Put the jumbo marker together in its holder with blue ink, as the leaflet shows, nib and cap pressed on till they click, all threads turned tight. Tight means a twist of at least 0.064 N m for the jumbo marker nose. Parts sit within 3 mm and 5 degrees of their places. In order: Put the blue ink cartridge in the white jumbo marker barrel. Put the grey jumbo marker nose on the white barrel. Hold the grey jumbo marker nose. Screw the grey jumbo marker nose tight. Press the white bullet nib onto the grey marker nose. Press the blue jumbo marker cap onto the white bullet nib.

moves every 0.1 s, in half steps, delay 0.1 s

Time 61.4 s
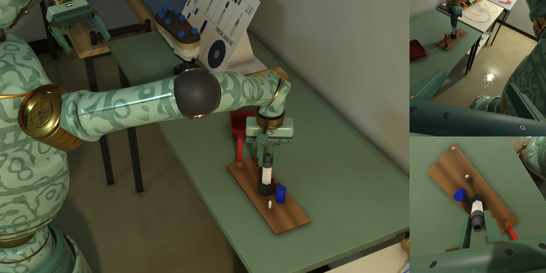C538 R536729515501600501400501508024e493642464 L420676576552555435424495435110e340685645

hold
R498500498
hold
R500500498500484500500
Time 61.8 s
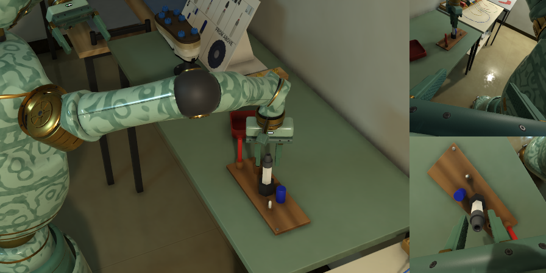C538 R535729515501600501400501507037e493642464 L420676576552555435424495435110e340685645

R500498500500460500500
R500498500500434500500
R498500500500414498500
R498500498500404498500
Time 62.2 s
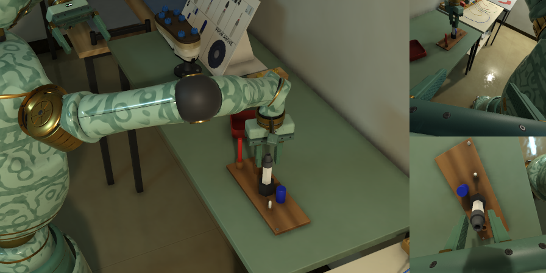C538 R536729515501600501404501473037e494644463 L420676576552555435424495435110e340685645

R498500500500402500500
R500500500500418500500
R500498500500438500500
R500480500500464500500
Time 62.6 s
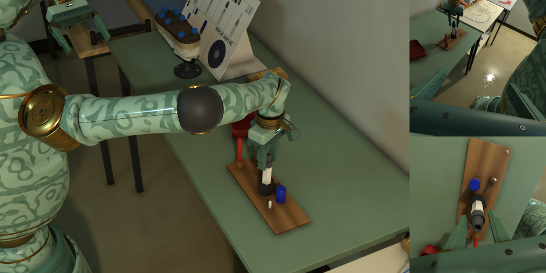C538 R535729515501600501439501421037e494648460 L420677576552555435424495435110e340685645

R500456498500484500495
R500446492499492496500
R499452482497488493489
R498472468493478487500
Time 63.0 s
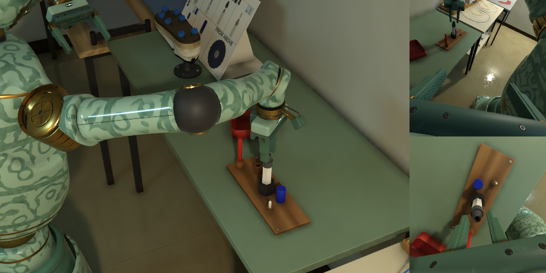C538 R536721514503600500451502413026e493646458 L420676576552555435424495435110e340685645

R500492455493472483500
R498514449493468483500
R499526453493468483500
R501536461494468481500
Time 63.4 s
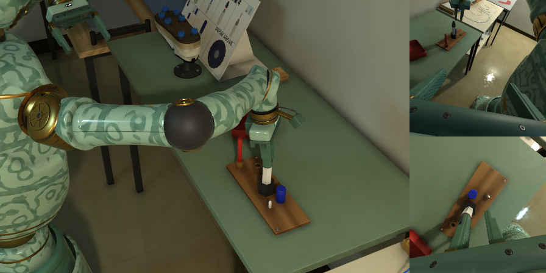C538 R536720505515599497470502405026e490648448 L420676576552555435424495435110e340685645

R502542469494468481500
R502548477496468480500
R501550484498468480500
R502550489500468480500
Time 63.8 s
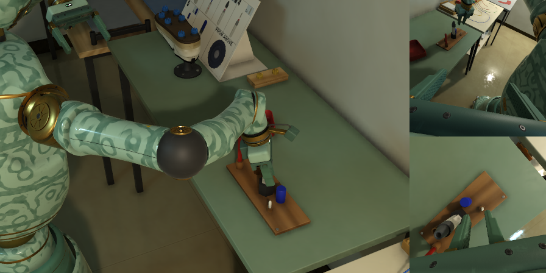C538 R536730499529596499493501400026e487656439 L420676576552555435424495435110e340685645

R503546493501470482500
R502538498501478485500
R500528498502484489500
R500514500501490494500
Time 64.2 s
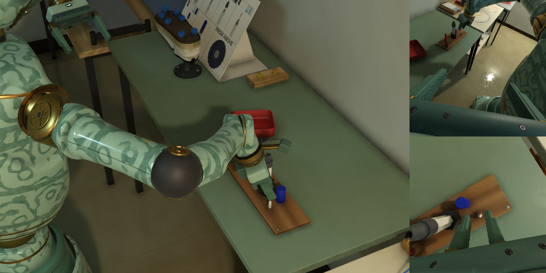C538 R537739498540592506512501401026e484664434 L420676576552555435424495435110e340685645

hold
hold
R502516498502502498500
R501530496
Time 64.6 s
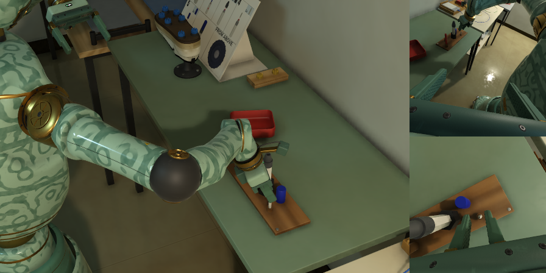C538 R537740498541591507515501401026e484665433 L420676576552555435424495435110e340685645

R502534498500502500500
R500528498
R500516500
hold
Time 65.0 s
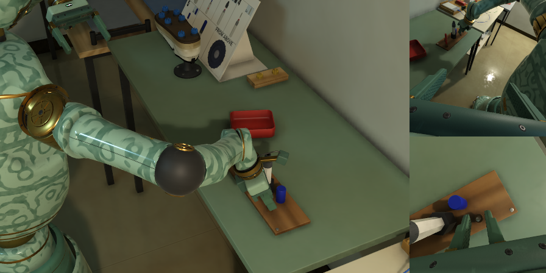C538 R537747497542591507514501401026e486664436 L420677576552555435424495435110e340685645

hold
R500500500500500500474
hold
hold
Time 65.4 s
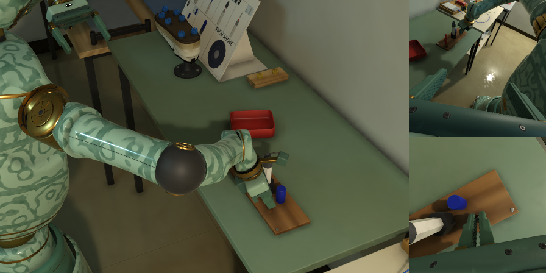C538 R538747497542591507514501401006e486663436 L420676576552555435424495435110e340685645

hold
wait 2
R498476500
R498452502
R500426510e484508479
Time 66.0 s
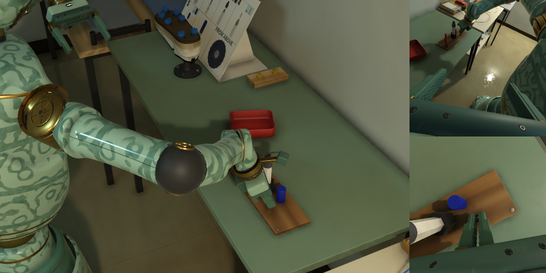C538 R538746497542591507514501401006e485664435 L420677576552555435424495435110e340685645

R499412518
R498404533
R500402545
R500410555500500498500
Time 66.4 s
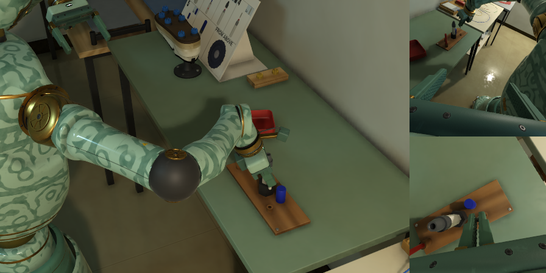C538 R537729501542591507514501401006e484663433 L420676576552555435424495435110e340685645

R499424557e521446547
R499454549
R499484535
R499498518
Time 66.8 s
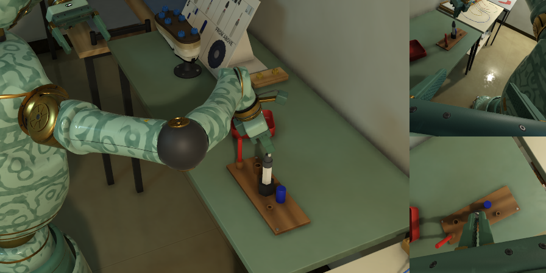C538 R537714512543590507514501401006e488652442 L420676576552555435424495435110e340685645

hold
hold
hold
R498500500
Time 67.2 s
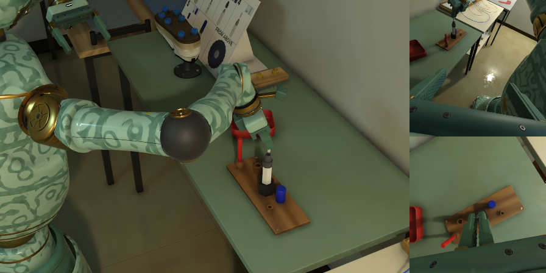C538 R537713515543590507514501401006e488650444 L420676576552555435424495435110e340685645

R496506501500500502500
R496510499
R498510498
R500510498
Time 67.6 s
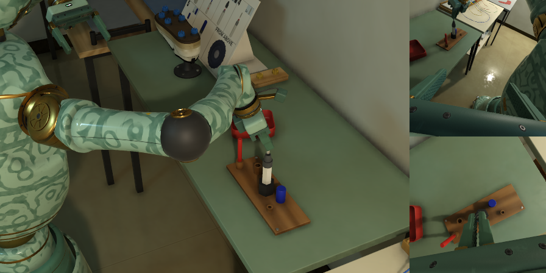C538 R536715515542591507514501401006e489651444 L420677576552555435424495435110e340685645

R500510500
R500512500
R498512500
R498510498
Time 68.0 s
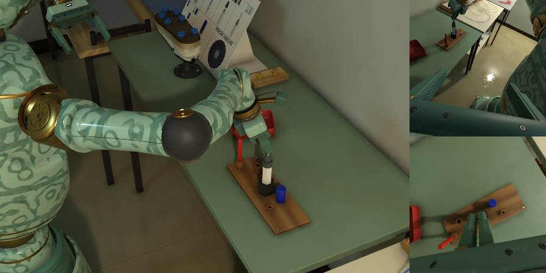C538 R537717515542591507514501401006e489651444 L420677576552555435424495435110e340685645

R500510498
R500510498
R500510500
R498512500
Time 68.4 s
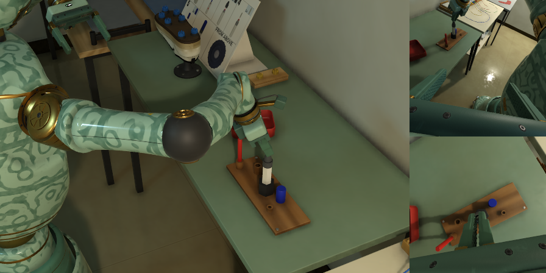C538 R536719515542590507514501401006e489652444 L420676576552555435424495435110e340685645

R498518498
R500522498
R502500500500500500500
R502500498500500502500
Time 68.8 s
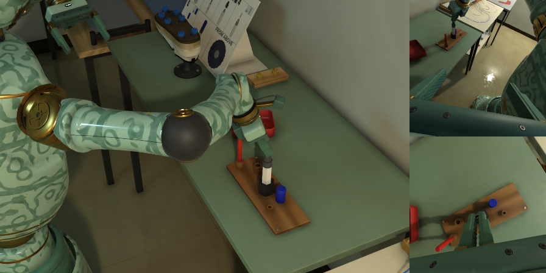C538 R536720515543590507514501401006e489652445 L420676576552555435424495435110e340685645

hold
hold
R498500500
hold
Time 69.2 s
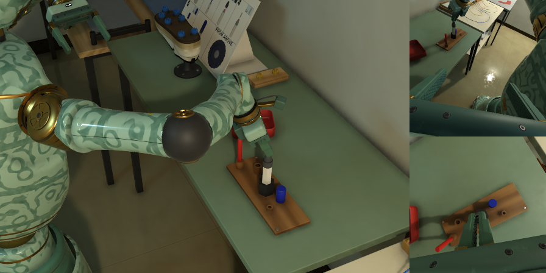C538 R537720515543590507514501401006e489652445 L420676576552555435424495435110e340685645

R498500500498500502514
R498500498
hold
hold
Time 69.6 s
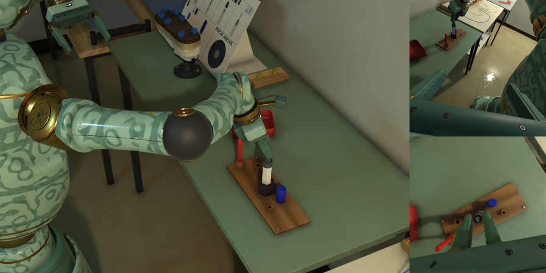C538 R536720515542591507514501401020e489651445 L420677576552555435424495435110e340685645

R500496500500500500503
R500480500500502502500
R502462498499504506515
R513468485499512515500
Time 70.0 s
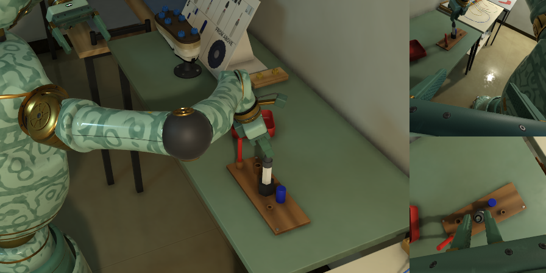C538 R536717515541591506514501401036e489651445 L420677576552555435424495435110e340685645

R525488473499518525503
R529514470498522531500
R523532473498522533500
R516546479500524533500
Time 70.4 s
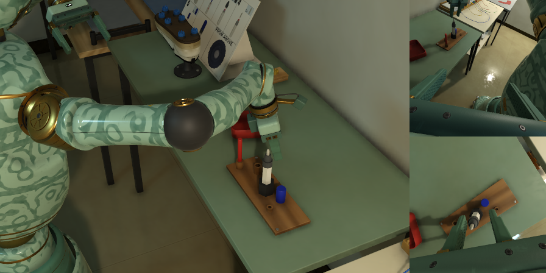C538 R541717510524597501501501400041e490648448 L420676576552555435424495435110e340685645

R511550482502524530500
R506552487504524530500
R502554491506522529500
R499552494506522529500
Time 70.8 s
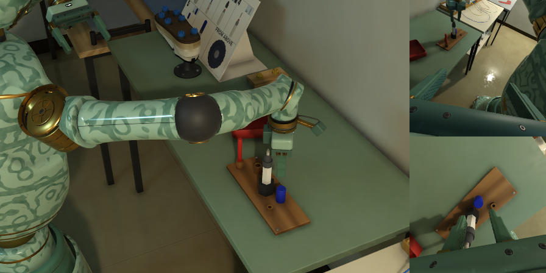C538 R543728507501600501483501401041e494650456 L420676576552555435424495435110e340685645

R497546496505520527500
R496536499506516519500
R496526499505512513500
R498512500503506507500
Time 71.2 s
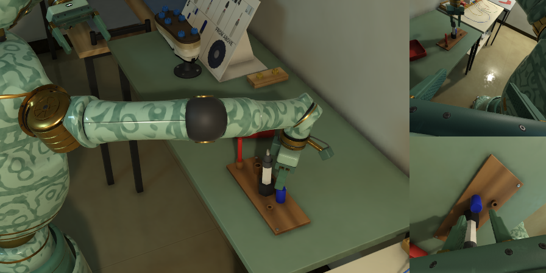C538 R543737506484599506470500405041e497656463 L420677576552555435424495435110e340685645

hold
hold
hold
R500514498
R500528500500500498500
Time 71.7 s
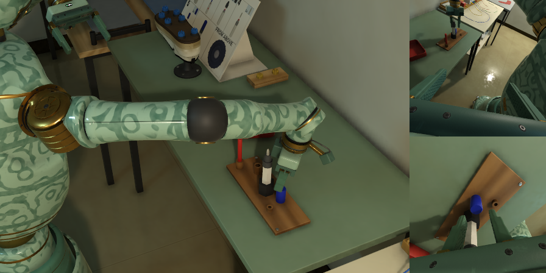C538 R543738506481598507469501405041e497657464 L420676576552555435424495435110e340685645

R500534500
R500530500
R500526498
R500522498
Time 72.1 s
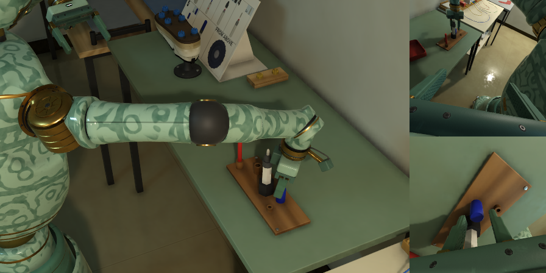C538 R543744506482598506469501405041e498660466 L420677576552555435424495435110e340685645

R500514500
hold
hold
R500498498500502500460
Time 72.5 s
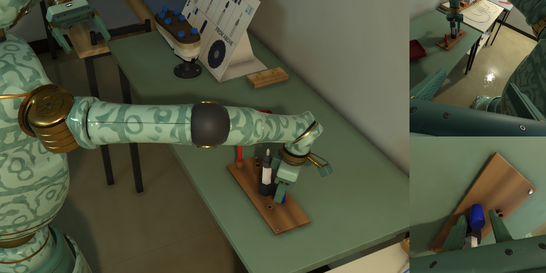C538 R543747506482598507469501405041e498662467 L420677576552555435424495435110e340685645

hold
hold
hold
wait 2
R498472500500492500500
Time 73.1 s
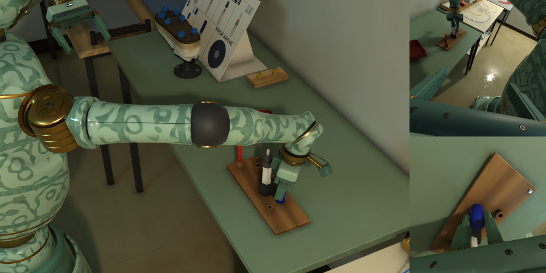C538 R543747506482598507468501405023e498662467 L420677576552555435424495435110e340685645

R496442501500482500500
R494414503500474500500
R493398505500466500500
R488388511500462500500
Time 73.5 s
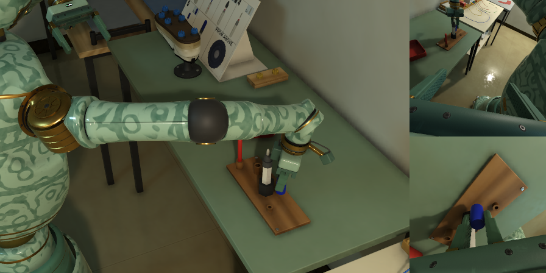C538 R543737507482598505479501402023e497657465 L420676576552555435424495435110e340685645

R481388516500462502500
R474398525498462502500
R469416530498466502500
R471454530498474500500
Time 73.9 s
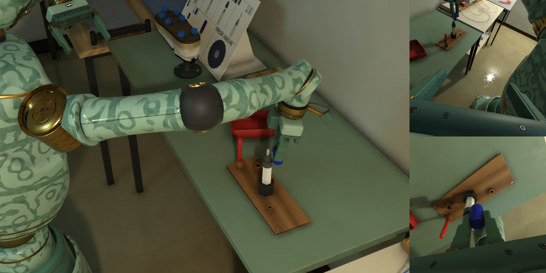C538 R539715510482598500506501400023e495648463 L420676576552555435424495435110e340685645

R478488523500482500500
R488504512500490502500
hold
R498498500
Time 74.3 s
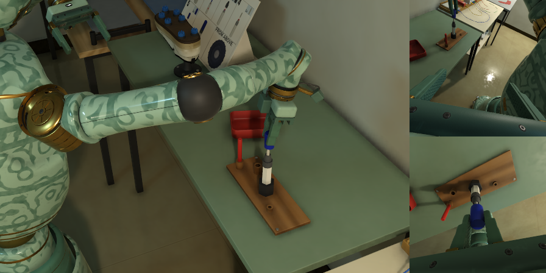C538 R535709515482598497520500402023e495645465 L420677576552555435424495435110e340685645

hold
hold
R498504498
R496508499
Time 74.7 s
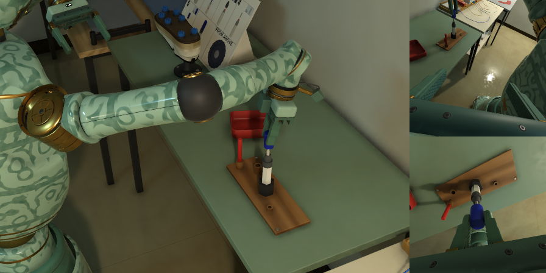C538 R535709515482598497520501402023e495645465 L420676576552555435424495435110e340685645

R496510499
R498510500
R500512500
R500510500
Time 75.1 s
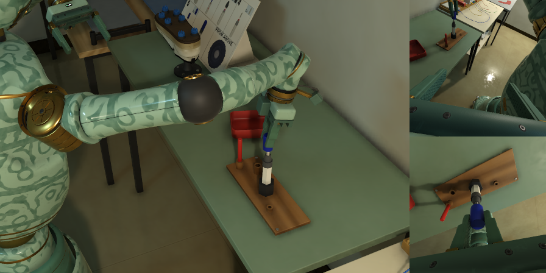C538 R534711515481598497520501402023e495645465 L420676576552555435424495435110e340685645

R500510498
R498510498
R498512500
R500510500
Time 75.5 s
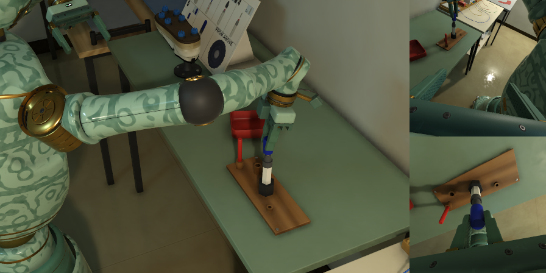C538 R534714515481598497520500402023e495646465 L420676576552555435424495435110e340685645

R500510500
R500510498
R500510498
R500510500
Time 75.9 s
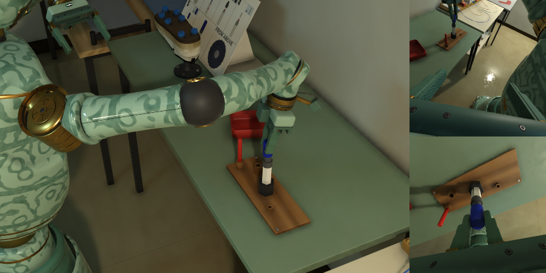C538 R534716515482598497520500402023e495647465 L420677576552555435424495435110e340685645

R498510500
R498510500
R500510498
R500510498
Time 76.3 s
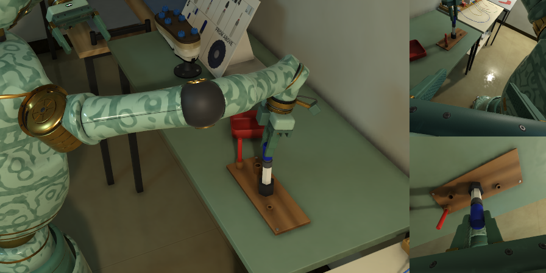C538 R534719515481598497520500402023e496648465 L420677576552555435424495435110e340685645

R500510500
R498510500
R498514498
R500520498
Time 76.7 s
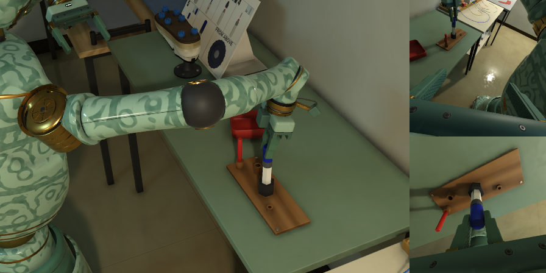C538 R534720515482598497520501402023e496649465 L420676576552555435424495435110e340685645

R502500500500500500500
R500500498
hold
hold
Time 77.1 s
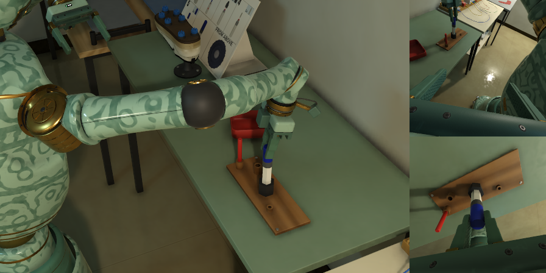C538 R535720515482598497520500402023e496649465 L420677576552555435424495435110e340685645

hold
hold
R500500500500500500513
hold
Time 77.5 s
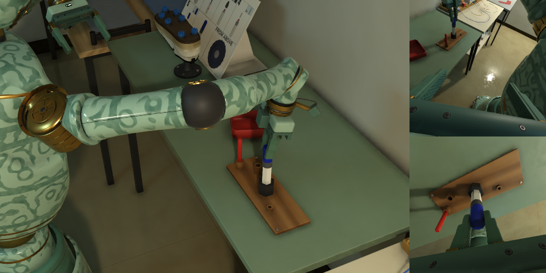C538 R534720515482598497520500402023e496649465 L420676576552555435424495435110e340685645

hold
R498484498
R498462498
R498440498
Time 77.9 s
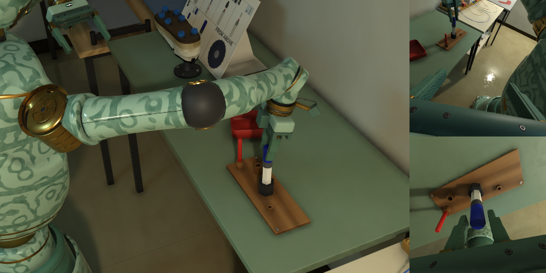C538 R534720515482598497520500402036e496649465 L420677576552555435424495435110e340685645

R494428499502500500510
R487434494502500489500
R478448492504500477511
R469458490506500468500
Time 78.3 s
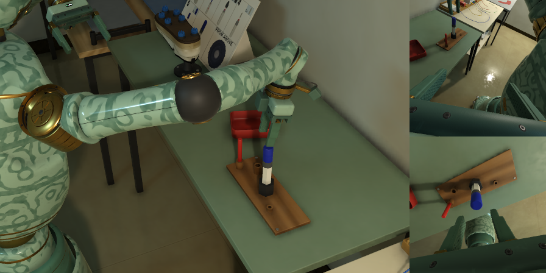C538 R533706514485599498520501402046e493643461 L420677576552555435424495435110e340685645

R465462488506500466507
R466464490506500470500
R470468494507500472504
R477474494504500479500
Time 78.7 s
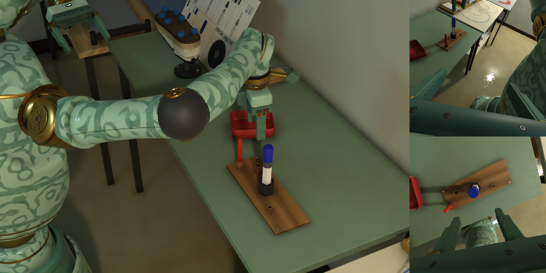C538 R527698512509600503520501402062e487642447 L420676576552555435424495435110e340685645

R483482495503500485500
R491490498500498492500
R496496499
hold
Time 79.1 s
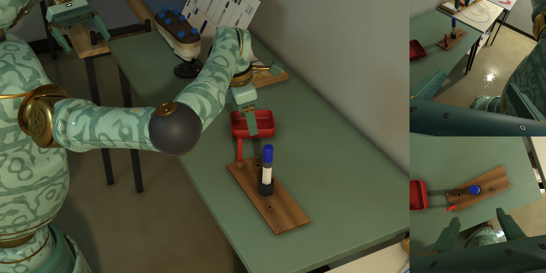C538 R523694511521598505520501402067e485644441 L420676576552555435424495435110e340685645

hold
hold
hold
hold
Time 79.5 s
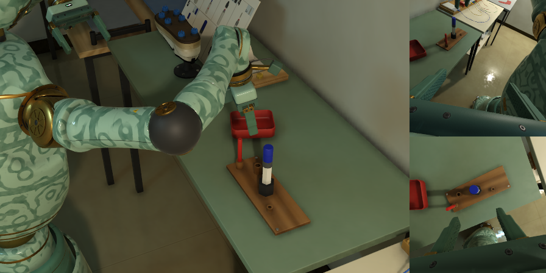C538 R523694511521598505521501402067e485644441 L420676576552555435424495435110e340685645

hold
hold
hold
hold
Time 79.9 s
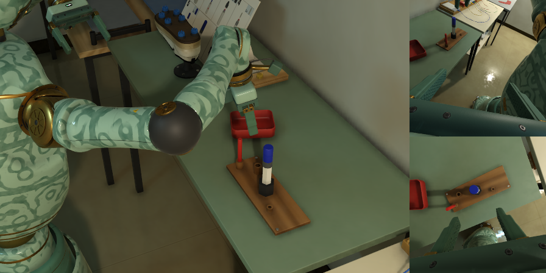C538 R523694511521598505521501402067e485644441 L420676576552555435424495435110e340685645

done
